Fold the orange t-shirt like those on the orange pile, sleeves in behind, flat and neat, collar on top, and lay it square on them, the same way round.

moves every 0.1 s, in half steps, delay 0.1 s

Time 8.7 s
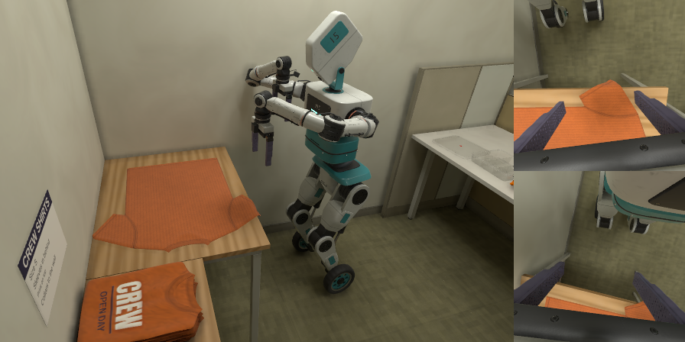C532 R530672666500600500542500409128e494639722 L506688581500600500542500409128e570634544

hold
L499494490498496500500
L499482474498488502500
L500474462496482504500
L500470456496482504500
L497468452494480503500
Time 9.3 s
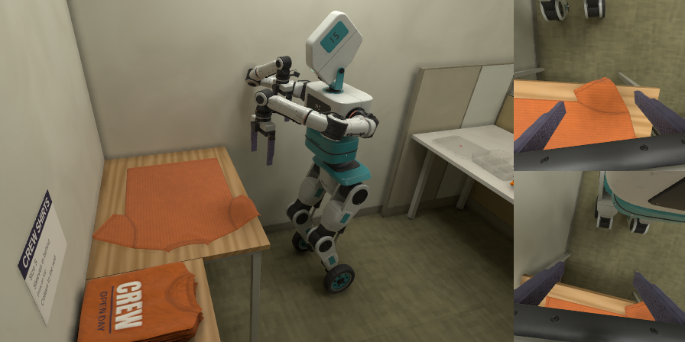C532 R530672666500600500542500409128e494639722 L506683574498600498553499415128e573631543

L497466448494478503500
L499464446494476505500
L500462444494476505500
L498462442494476505500
L498462442494474505500e513466505
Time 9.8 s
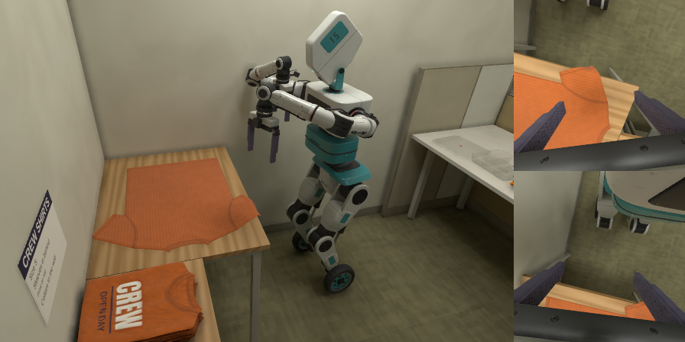C532 R530672666500600500542500409128e494639722 L506672559495600492570498429128e577627542

L498460442492474505500e513460509
L500458440492474505500
L500460440494474505500
L498460440494474505500
L498460442492476505500
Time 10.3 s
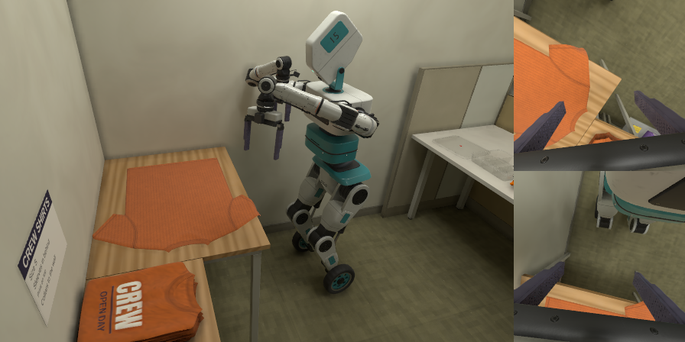C532 R530672666500600500542500409128e494639722 L506661542494599485586498449128e580620543

L500462442492476503500
L500462444492476503500
L499464446492476505500
L499466450494478505500
L499466452494480505500
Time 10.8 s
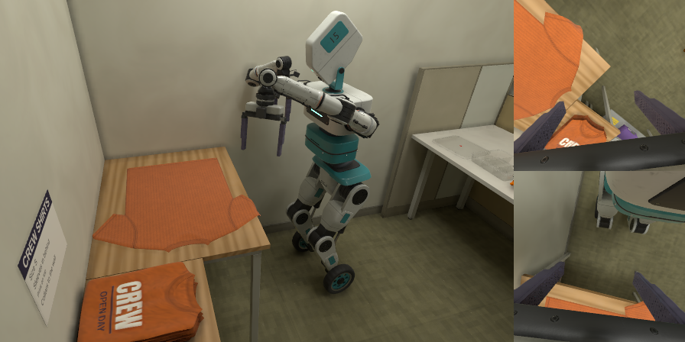C532 R530672666500600500542500409128e494639722 L506651527495598479595498470128e577616548

L500470456494482505500
L500472460494484503500
L499480470496488502500
hold
L500500496498498500500
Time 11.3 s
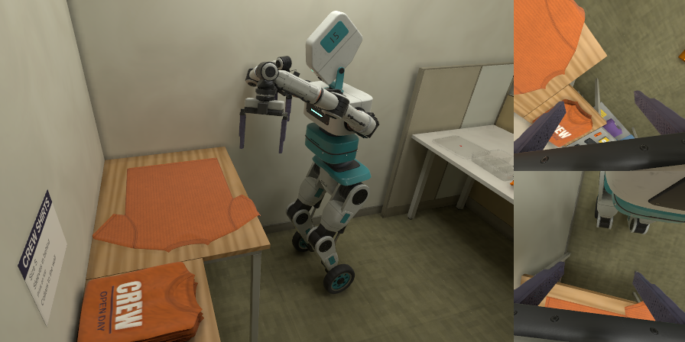C532 R530672666500600500542500409128e494639722 L506645518495597475598500482128e573614553

hold
hold
B501500503
B502500510
B505500520
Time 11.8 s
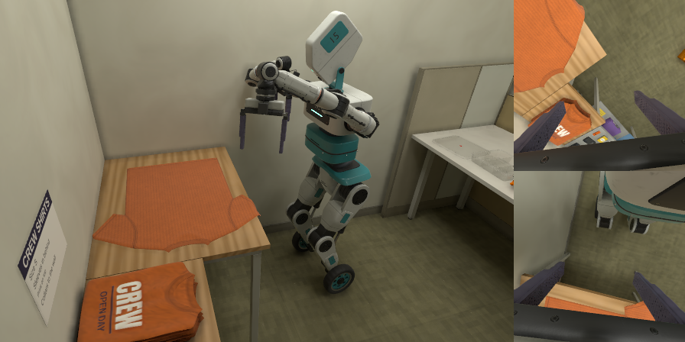C532 R529672665500600500543500410128e493639720 L507645517496597474599500484128e574614553

B507500530
B509500539
R500500498 L502500498 B511501547
B514501555
L502502498 B515501562
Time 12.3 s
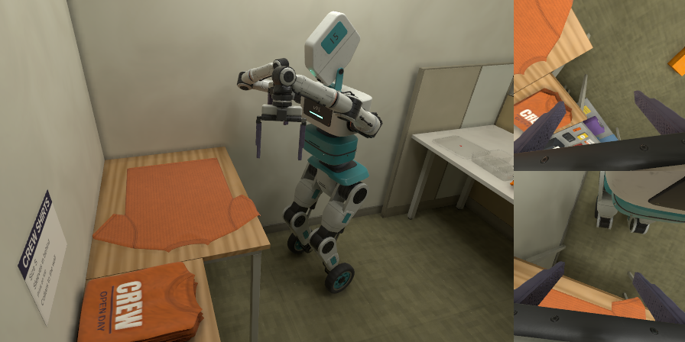C532 R525672650500600500557500418128e480639699 L527645500500596474600500500128e587614546

B516501567
B517501572
B518501576
L502500500 B518501578
B519501578
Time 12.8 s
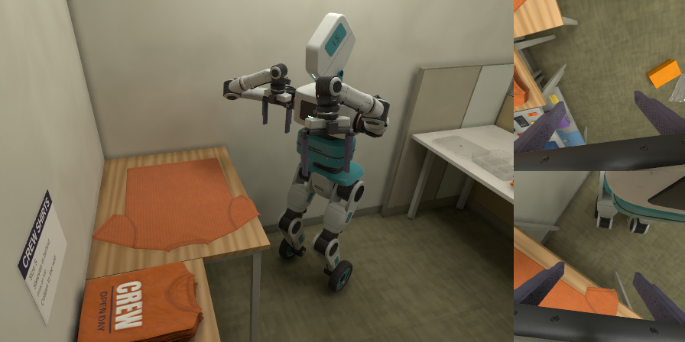C532 R523672622500600500578500437128e466639657 L567645479507597475596500528128e612614540

R502500500 B519501577
B518502576
B517502573
B516501569
B515501564
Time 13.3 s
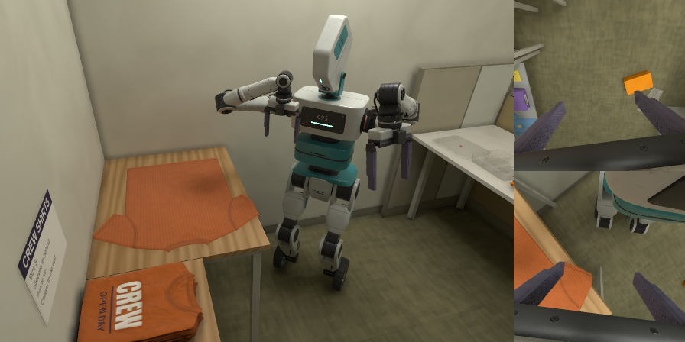C532 R530672594500600500593500462128e465639611 L613645470514597478584500554128e638614541

B514501558
L498500500 B512500550
B510500542
B508500533
L498500500 B505500523
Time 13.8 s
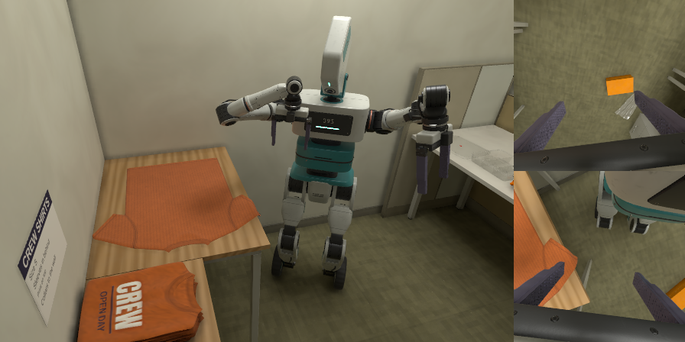C532 R537672579500600500598500480128e471639583 L641645471518597481573500569128e654614546

R498500500 B503500513
L496498500
R498500502 B501500495
L500500500 B502500486
B504500478
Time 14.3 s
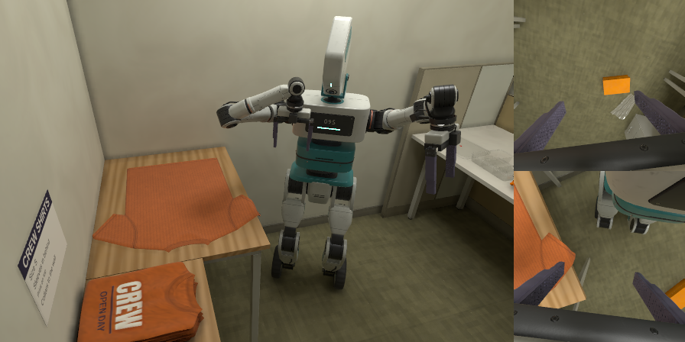C532 R537672578500600500598500480128e470639582 L641645470518597481572500569128e653614545

B506500470
L498500498 B508500462
R498500500 L496500498 B509500455
B510499449
B511499442
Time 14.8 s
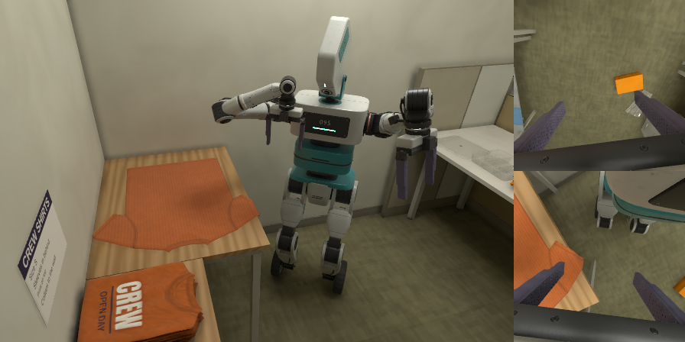C532 R528672582500600500594500465128e462639596 L614645459515597479582500557128e636614532

B512499436
L498500500500502500500 B513500432
B514499428
B514499424
B515499422
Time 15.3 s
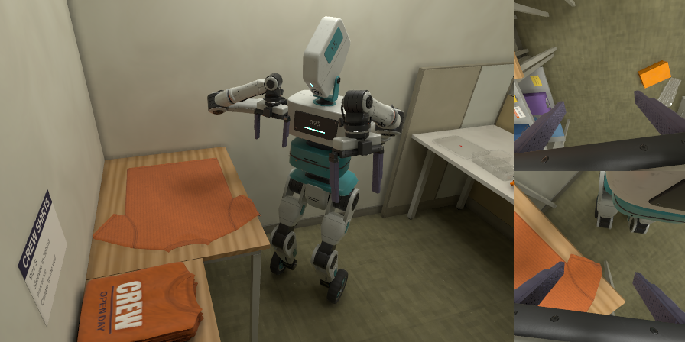C532 R513672592500600500581500441128e454639624 L563645451508597476595500532128e605614515

B515499420
L500500500 B515499419
R500500502 B515499419
B515499421
B515499422
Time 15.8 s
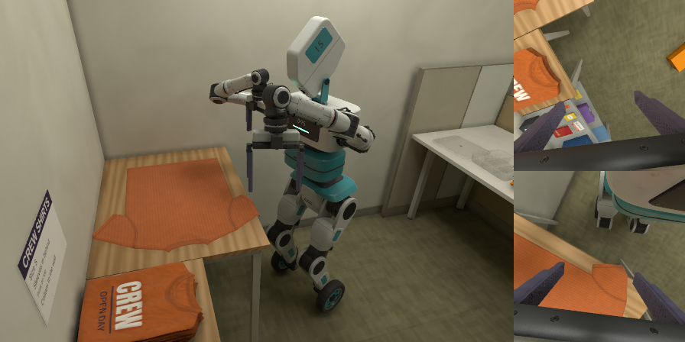C532 R500672609500600500559500419128e454639657 L505645460501597474600500502128e564614508

B515499425
B514499428
B513499433
R500500500 B512499438
B511499443
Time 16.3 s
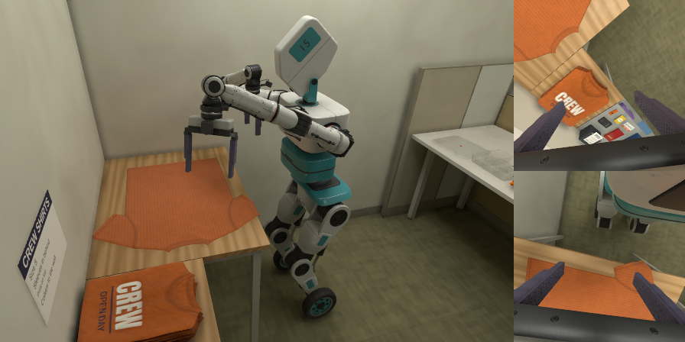C532 R494672626500600500535500406128e462639685 L458645481494597475597500475128e528614511

B509500449
B508500456
L502498498 B507500464
L502500498 B505500472
R500500498 B504500479
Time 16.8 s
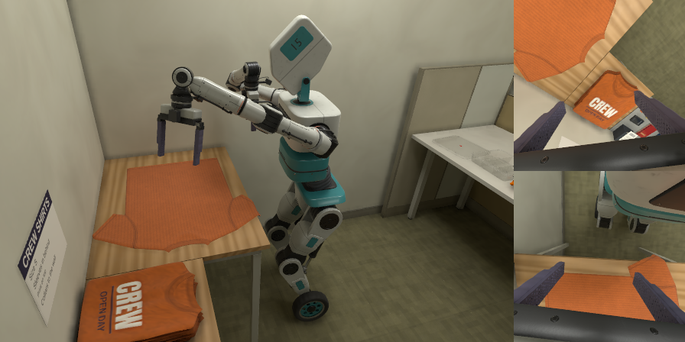C532 R492672637500600500520500402128e471639700 L434645499490597476592500460128e508614518

L502500498 B503500487
L502500496500498500500
hold
hold
hold
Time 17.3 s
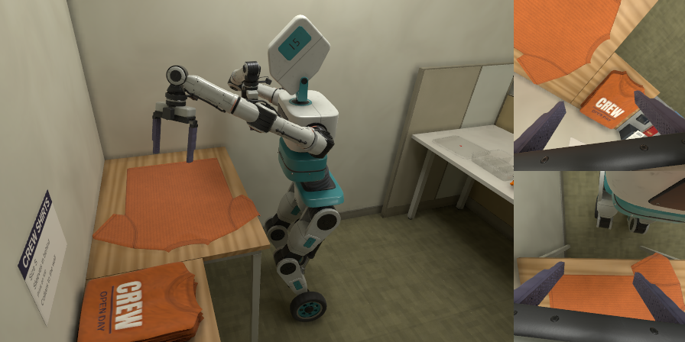C532 R493672638500600500518500402128e472639702 L431645501489597476591500458128e505614519

hold
R492510497500506500496e505496510 L509514511502496500496
R483522496500512500491e512490519 L520526522504492500492
R479526494500516500500e512490521 L525532526504492500500
R477526494500516500486e512488519 L527534529504490500489e528500461
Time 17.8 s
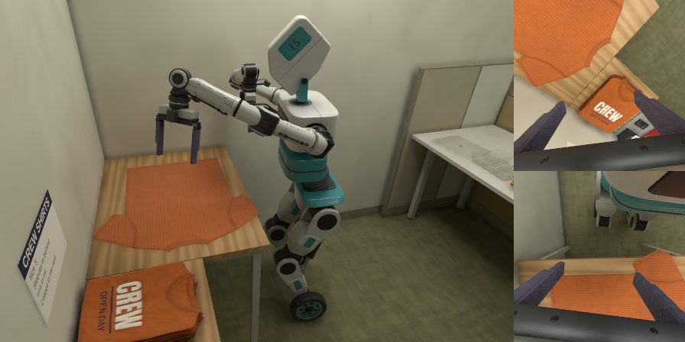C532 R490676637500600500510500401128e474638705 L435650505490597477593500462120e509616512

R475528494500518500500e512488517 L529536531504490500500e529496467
R475530494500518500495e512490515 L531538533506490499495e527494471
R473532493498520502500e509490513 L532540535506488499500e524500476
R473532493498520502494e507492509 L532542535506488499494e518508476
R473534495500520500500e502502504 L532544537508488497500e516512476
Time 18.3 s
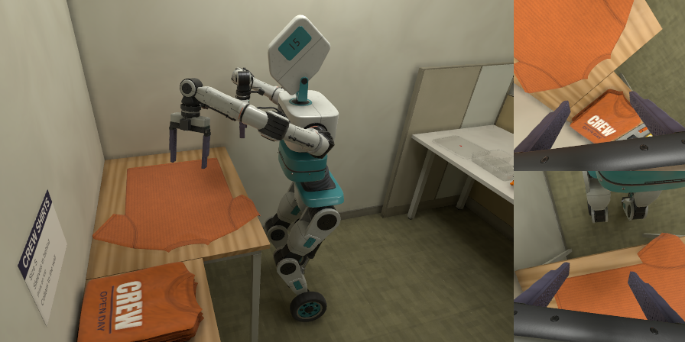C532 R482685635500600500492500400103e476635708 L443661514493598480596502473105e516616503

R471536493500520500494e496512498 L534544539508488497494
R469536491500522500500e494516499 L534546539506488499500
R469536493500522502493 L534546539506486499494
R469538491500522502500 L536546539506486499500
R469540491500524500494 L536548543508486499494
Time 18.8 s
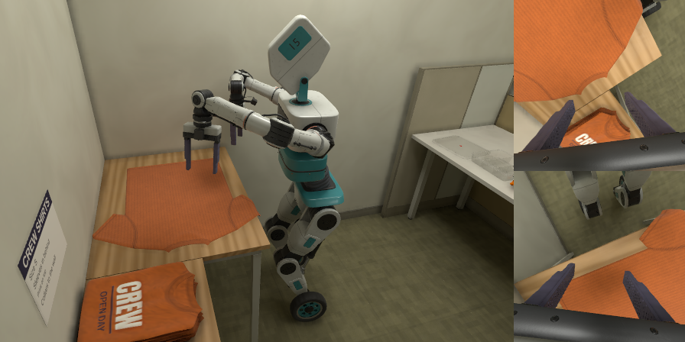C532 R474695633500600501471501404090e475639707 L453674525495599485599502485093e520619498

R469538491498524500500 L538550542508486497500
R467538491498524502493 L538550542506486497494
R467540493500524502500 L538548542506486499500
R469540491500524500494 L538550542508486499494
R469540491500524500500 L538550542508486499500
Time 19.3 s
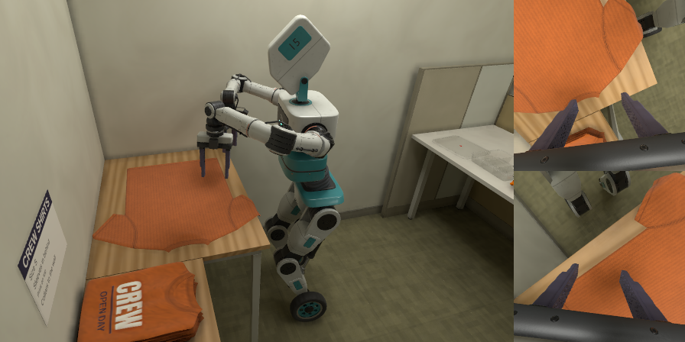C532 R465706631500600500450500414071e473645705 L463687537498599490600502499075e521624494

R467540493500522502495 L536550543506486499494
R472538499500522502500 L536550543506486499500e498508498
R476538502498524500496 L538550542508486497494e498508498
R479538506498524500500 L538548542508486497500
R479538508500524500496 L536548543506486499494
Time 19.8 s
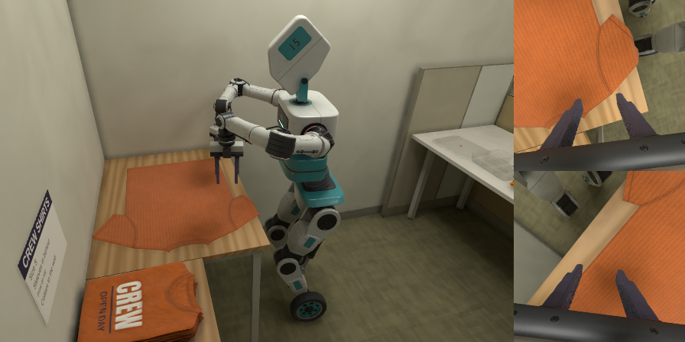C532 R458717631500600500432500427062e472650705 L474701549500600496599501513063e520627493

R481536508500522500500 L534546541506488499500
R482536506500522502496e500506500 L534546539506488499496
R482536506500522502500e500508502 L534550535506488499500
R480534506500522500497 L531552527504492500497
R481534508500520500500 L528552523502494500500
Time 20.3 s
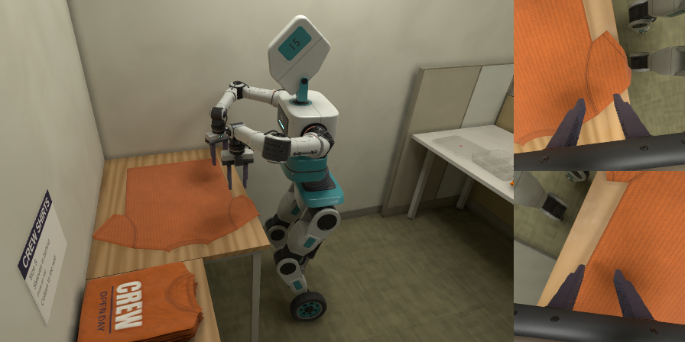C532 R452727633500600500417500444051e472654705 L483715559500600500597500524050e517631494

R482532506500520500496 L526552520500494500497
R484532506500520500500 L524552518500494500500
R484530506500518502497 L524550518e481514510
R484528506500516502500 L522546518502496500500e483514510
R486526505500516500500 L522544516500496500495e481516512
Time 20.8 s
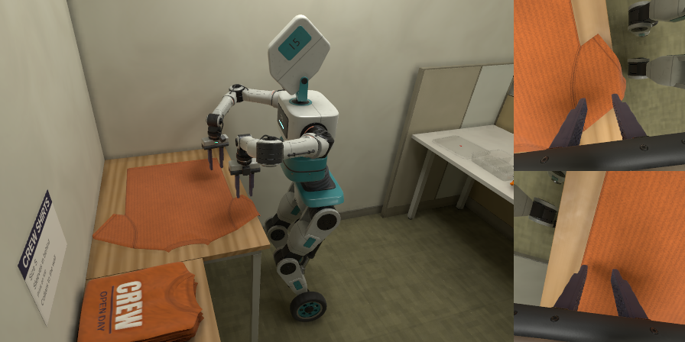C532 R448736634500600500409500459044e472657705 L490729564500600500596500529047e511636497

R486526505500516500500 L521542514500496500500
R488524505498514500500 L519536512500496500500
R494514503498508500500 L511520507
R498504502500502500497
L500500500
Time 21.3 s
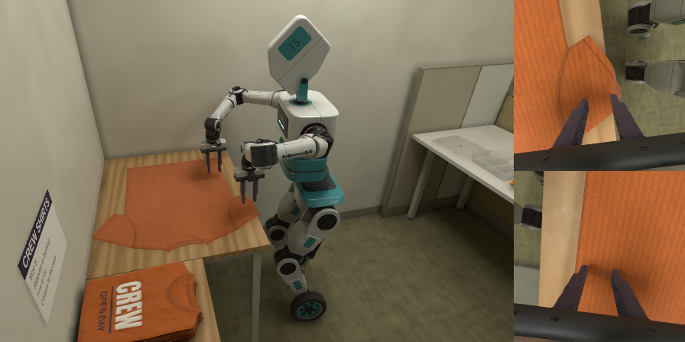C532 R445741636500600500405500469044e472660705 L494737567500600500595500531042e508639499

hold
hold
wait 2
R496500517504500502500 L500504500
R491502535510500503500 L500508500
R491504547513500505500 L500510500
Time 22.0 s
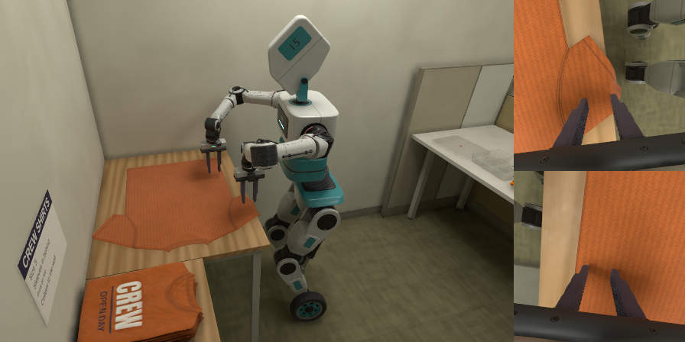C532 R445741638500600502405500468041e472659705 L494737566500600500595500531042e508640499

R489504551513500505500 L498512500
R489502555515500505500 L498512500
R488504558515500505500 L500512500
R488504559515500505500 L500514500
R488504561517500506500 L500514500
